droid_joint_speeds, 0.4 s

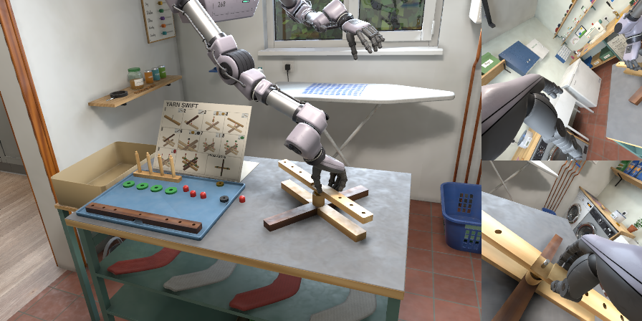R joints 35 -4 34 37 -63 -85, 539 -117 101, -4 3 -100, 31 95 1, 29, tips 16 25 124, 22 69 126, 5 69 125, -13 68 122, -32 64 110. L joints -32 61 139 13 -36 27, 418 318 436, 42 2 -91, -80 47 -36, 96, tips 15 12 123, 26 -105 124, 5 -106 125, -16 -106 122, -40 -102 103. Torso joints 730. Base. Camera 1114 -1049 691, -65 64 -41, 72 69 -7

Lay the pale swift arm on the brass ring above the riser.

[0.06, 0.01, -0.16, 0.04, 0.07, -0.07, 0.85, 0.000, 0.000, 0.000, 0.000, 0.000, 0.000, 0.000, 0.000, 0.000, 0.000, 0.000, 0.000, 0.000, 0.000, 0.000, 0.00, 0.01, 0.00, -0.01, 0.00, 0.01, 0.00, 0.000, 0.000, 0.000, 0.000, 0.000, 0.000, 0.000, 0.000, 0.000, 0.000, 0.000, 0.000, 0.000, 0.000, 0.000, 0.000, 0.000, 0.000, 0.000]
